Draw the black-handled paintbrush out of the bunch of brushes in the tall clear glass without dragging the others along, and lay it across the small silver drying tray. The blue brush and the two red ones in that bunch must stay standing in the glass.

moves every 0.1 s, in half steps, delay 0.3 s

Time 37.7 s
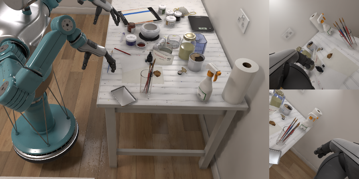C545 R468658438500600500600500500096t515488623i521606624m504606625e407646385 L468662534500600500400500500096t515512623i521394624m504394625e435629606

hold
R499500496506500500500t500506501i500494501m500494500
R497500491514500497500t500511501i500489501m500488500
R496500482524500496500t500511501i500488501m500488500
R496500478532502495500t500512500i500488500m500488500
R498500477538502495500t500512500i500489500m500488500
R499502479540502494500t500512500i500489500m500488500
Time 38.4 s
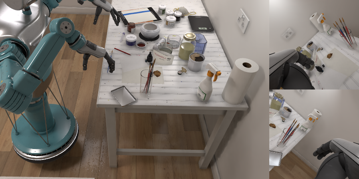C545 R467658437501600507600499500085t515496624i521596626m504598625e405647384 L468662534500600500400500500096t515512623i521394624m504394625e435629606

R502504482538502495500t500512500i500489500m500488500
R507504483538502495500t500511500i500489500m500488500
R510506486540504494500t500509500i500495500m500495500
R513508489540504492500t500502500i500495500m500495500
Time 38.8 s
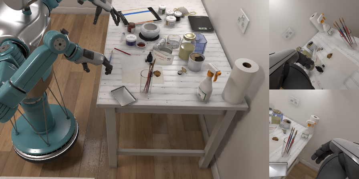C545 R467658433505594533600496498057t515510624i521582626m504583625e393652379 L468662534500600500400500500096t515512623i521394624m504394625e435629606

R516510492538506493500t500503500
R520512495538506493500i500496499
R523514500540506492500t501509498i500493498m500496499
R527516503540506492500t500502500i500499500m500499500
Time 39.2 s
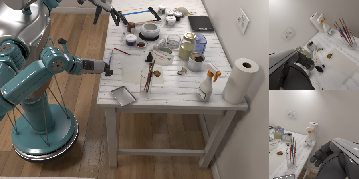C545 R470659432510581558599492493039t515519625i521573626m504574625e383656377 L468662534500600500400500500096t515512623i521394624m504394625e435629606

R532518508538508493500t500499500i500503501m500501500
R536520513538510493500i500504501
R540524517537510491500
R543526521537512491500
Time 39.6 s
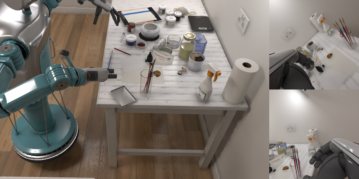C545 R475661433517561578599490487031t516524624i521569625m504571625e378658376 L468662534500600500400500500096t515512623i521394624m504394625e435629606

R548528527535514492500
R553530534535516492500
R548528534531516493500
R539524526524514496500e542502504
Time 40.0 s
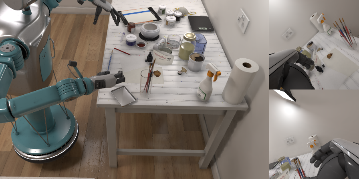C545 R484665437526537589597489476035t515522624i521572625m504572625e379659376 L468662534500600500400500500096t515512623i521394624m504394625e435629606

R530520525518512496500e538490506
R530516523513510495500e539486507
R536526530516514497500e552494513
R548534546522522496500
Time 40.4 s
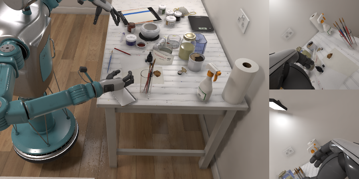C545 R494670444536517592593492464035t515522624i521572625m504572625e388661377 L468662534500600500400500500096t515512623i521394624m504394625e435629606

R554546561522530496500
R552550568518534498500
R539550569513538502500
R524544566508540504500
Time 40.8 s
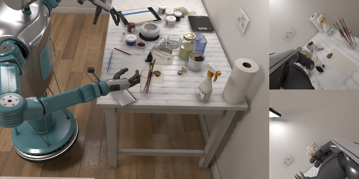C545 R503675452548503588588494452035t515522624i521572625m504572625e400660381 L468662534500600500400500500096t515512623i521394624m504394625e434629606

R506540559504538505500
R492534550500534506500
R486524537498528507500
R485516524498520505500e534506537
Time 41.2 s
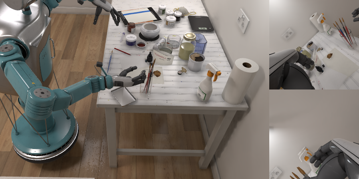C545 R511684465569497572572500431035t515522624i521572625m504572625e421663392 L468662534500600500400500500096t515512623i521394624m504394625e435629606

R488510515497512503500
R494504506499506503500
hold
hold
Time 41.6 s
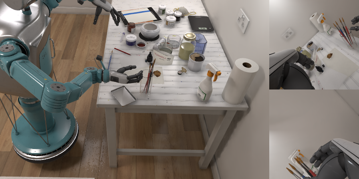C545 R508689471581501558558501419035t515522624i521572625m504572625e431666402 L468662534500600500400500500096t515512623i521394624m504394625e435629606

hold
R516498492
R534496488
R550496491502500499500
R555498499
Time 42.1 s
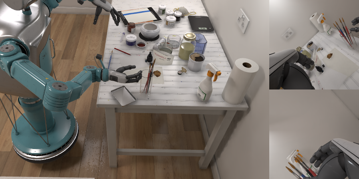C545 R508690472582502557557502418035t515522624i521572625m504572625e433666404 L468662534500600500400500500096t515512623i521394624m504394625e435629606

R553498506
R547498513t500503500i500497500m500497500
R537500514t500505500i500495500m500495500
R527502511i500495500m500495500
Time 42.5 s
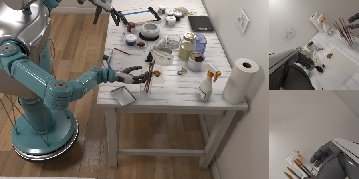C545 R517689470582501557557502418035t515522624i521572625m504572625e434665406 L468662534500600500400500500096t515512623i521394624m504394625e435629606

R515500507t500504500i500495500m500495500
R508500504t500503500i500495500m500495500
Rt500503500i500494500m500495500
Rt500504500i500494500m500495500
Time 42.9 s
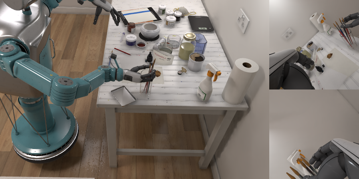C545 R525689473582501557557502418027t515526624i521568626m504568625e437666411 L468662534500600500400500500096t515512623i521394624m504394625e435629606

R500500500i500494500m500495500
Rt500504500i500494500m500495500
Rt499504500i500494500m500495500
Rt499504500i500494500m500495500
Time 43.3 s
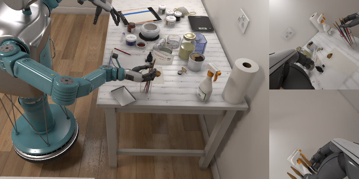C545 R526689473582501557557502418017t516529624i521561626m504562625e438666411 L468662534500600500400500500096t515512623i521394624m504394625e435629606

Rt500504500i500494500m500495500
Rt500504500m500495500
Rt500502499m500500499
Rt501505498i499495498m500500499
